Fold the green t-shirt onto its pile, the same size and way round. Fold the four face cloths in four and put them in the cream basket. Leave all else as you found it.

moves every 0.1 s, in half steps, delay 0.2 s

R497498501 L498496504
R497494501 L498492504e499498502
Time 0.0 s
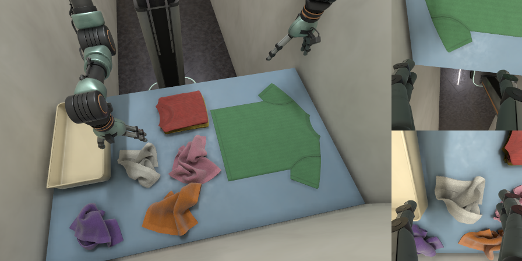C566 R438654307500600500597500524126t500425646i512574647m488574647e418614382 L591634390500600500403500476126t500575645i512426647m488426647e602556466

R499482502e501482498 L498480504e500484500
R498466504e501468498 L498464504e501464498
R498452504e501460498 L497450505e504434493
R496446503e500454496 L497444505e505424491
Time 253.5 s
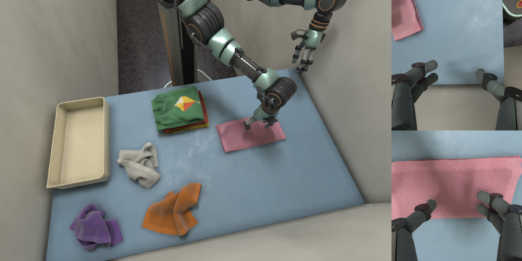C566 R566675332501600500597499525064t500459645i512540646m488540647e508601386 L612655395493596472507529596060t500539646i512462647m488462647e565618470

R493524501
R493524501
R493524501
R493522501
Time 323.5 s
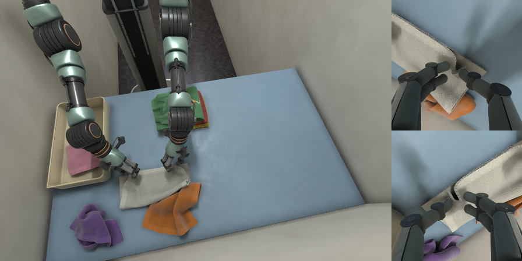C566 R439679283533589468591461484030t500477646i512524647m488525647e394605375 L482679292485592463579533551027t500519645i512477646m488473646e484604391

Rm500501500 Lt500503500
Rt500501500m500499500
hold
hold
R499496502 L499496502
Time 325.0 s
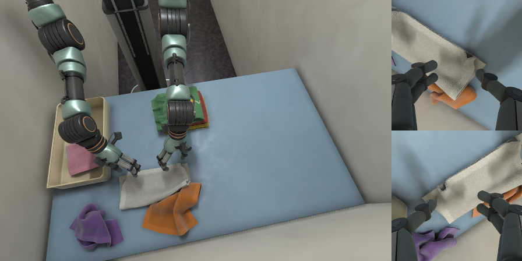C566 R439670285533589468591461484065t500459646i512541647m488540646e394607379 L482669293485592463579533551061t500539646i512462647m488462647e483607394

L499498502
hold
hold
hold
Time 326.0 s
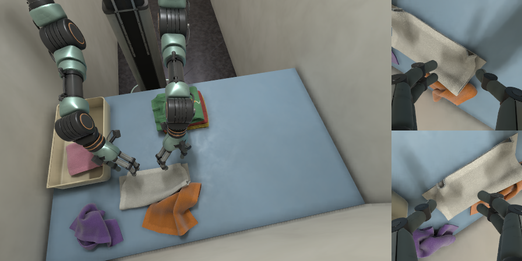C566 R439667285533589468591461484065t500459646i512541647m488540646e395608379 L482667293485592463579533551061t500539646i512462647m488462647e482607394

L501492510502500501500
R499498502 L507484524504498502500
L510480535504494505500
L509478537506494506500
L509478537507494504500
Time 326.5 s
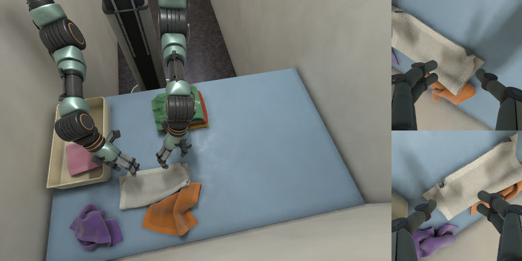C566 R439668285533589468591461484065t500459646i512541647m488540646e395608379 L482666295485592464579533552061t500539646i512462647m488462647e482608396

L509478537507494504500
L510478535507494504500
L510478535507494504500
L510478535505494503500
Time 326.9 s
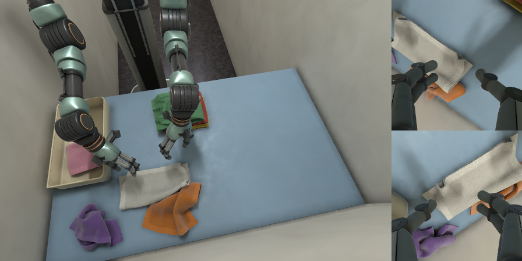C566 R439667285533589468591461484065t500459646i512541647m488540646e395608379 L484662303483593467575533557061t500539646i512462647m488462647e483612401

L509480537505494503500
L510478535507494504500
L510478535507494504500
L510478535507494504500
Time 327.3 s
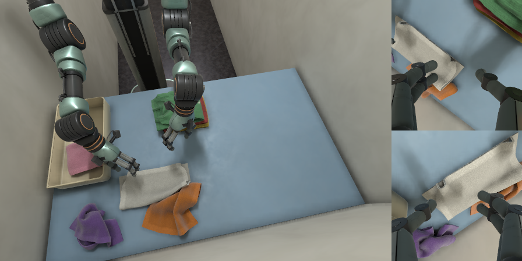C566 R439667285533589468591461484065t500459646i512541647m488540646e395608379 L487657310482594471571533562061t500539646i512462647m488462647e484614405

L509478537507494504500
L507482529505494503500
L503490515
hold
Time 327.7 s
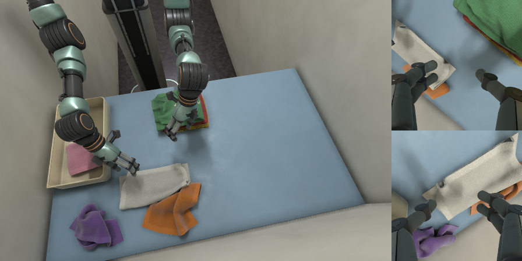C566 R439668285533589468591461484065t500459646i512541647m488540646e395608379 L489653318481595474567532567061t500539646i512462647m488462647e486616409

hold
hold
hold
R496498503
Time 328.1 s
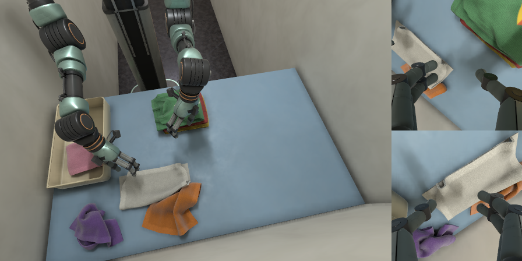C566 R439667285533589468591461484065t500459646i512541647m488540646e395608379 L489652319481595475566531568061t500539646i512462647m488462647e486616410

R490498506 B502501502
R480498507500502500500 B504502505
R473498508500504500500 B505503508
R466498509500504500500 B506504511
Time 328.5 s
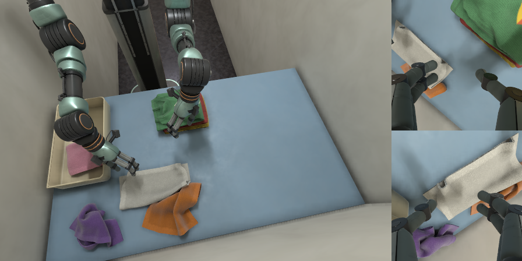C566 R438667285533589468591461484065t500459646i512541647m488540646e395608379 L490652319481595475566531568061t500539646i512462647m488462647e486616410

R457498515500506500500 B508506513
R451496519500506500500 B510507515
R444498519500506500500 B511507517
R439498519500508500500 B511507519
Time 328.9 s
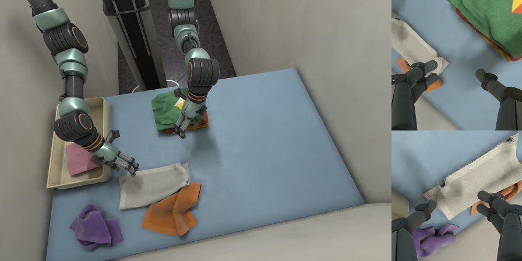C566 R438667285533589468591461484065t500459646i512541647m488540646e395611380 L497652319482595475564531570061t500539646i512462647m488462647e490616409

R432500520500508500500 B512508520
R431498522500508500500 B513509521
R430498523500508500500 B514509522
R430498523500510500500 B514509522
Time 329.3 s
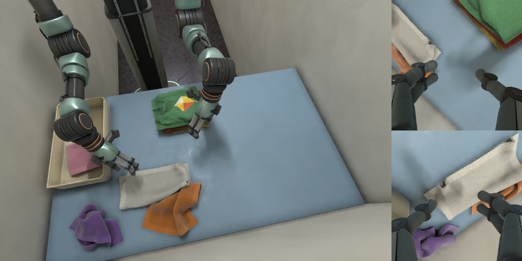C566 R438667285533589468591461484065t500459646i512541647m488540646e395616380 L508652319483595474560531574061t500539646i512462647m488462647e496616409

R428498522500510500500 B514509522
R428498522499508502500 B513509521
R430498523500508500500 B513508521
R436498522500508500500 B512508520
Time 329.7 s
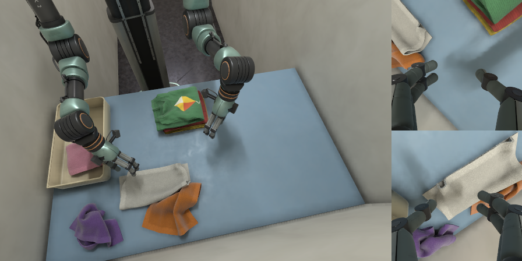C566 R438667285533589468591461484065t500459646i512541647m488540646e392620379 L522652320485595473555531578061t500539646i512462647m488462647e503616409

R439498519500508500500 B512508519
R446498516500506500500 B511507516
R453498515500506500500 B509506514
R458500514 B507505513
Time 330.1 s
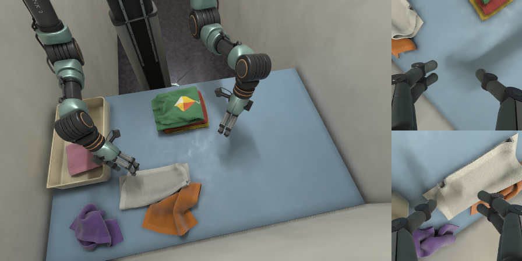C566 R438667285532589468591461484065t500459646i512541647m488540646e388621377 L533652321486595472550531581061t500539646i512462647m488462647e510616409

R466498511500504500500 B506504510
R476496510 B505503507
R485498506 B503502505
hold
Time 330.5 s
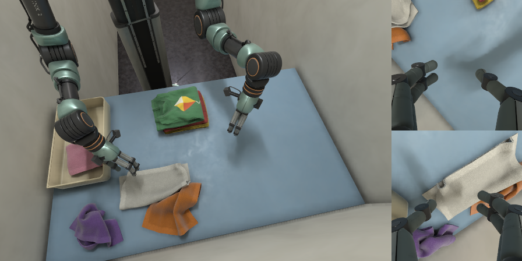C566 R438667285532589468591461484065t500459646i512541647m488540646e384620375 L540652322487595471547531582061t500539646i512462647m488462647e514616409

R496498503
hold
R499498502
hold
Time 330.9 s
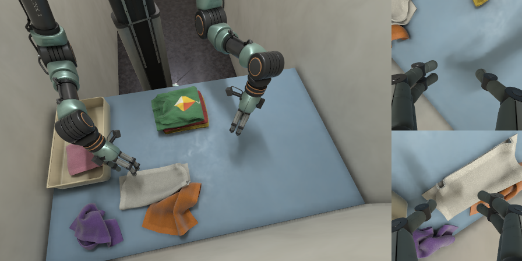C566 R439667285533589468591461484065t500459646i512541647m488540646e383620374 L541652323488595471547531583061t500539646i512462647m488462647e515616409

hold
hold
hold
R515502494503494506500
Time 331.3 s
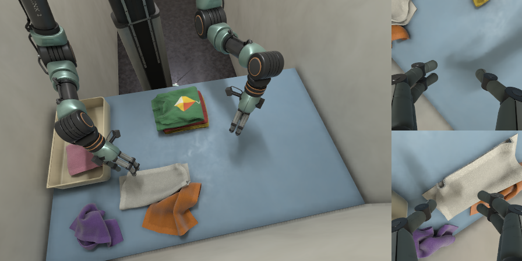C566 R439667285533589468591461484065t500459646i512541647m488540646e383620374 L541652323488595471547531583061t500539646i512462647m488462647e515616409

R531506490507488513500
R540506485510484515500
R540508485510484515500
R538506484509484516500
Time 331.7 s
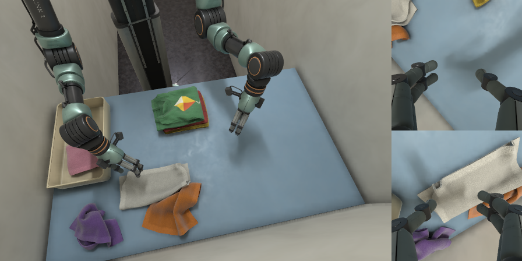C566 R443669283529592473594467488065t500459646i512541647m488540646e389621372 L541652323488595471547531583061t500539646i512462647m488462647e515616409

R537506486509484516500
R537506486510484515500
R536508488510484515500
R537508486509484516500
